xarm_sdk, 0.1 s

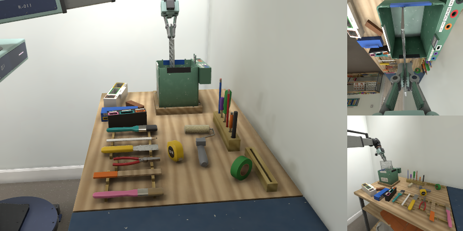R 765 110 298, 1 -50 -87, 100 1 1, 3. Base. Camera 644 -1293 560, 8 91 -41, 100 -9 0
arm.set_servo_cartesian([765.3, 110.3, 297.7, 179.5, 29.8, 90.6])
arm.set_gripper_position(27)
base.move(0.0, 0.0, 0.0)

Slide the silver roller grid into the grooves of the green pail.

arm.set_servo_cartesian([765.3, 110.3, 291.7, 179.5, 29.9, 90.6])
arm.set_gripper_position(2)
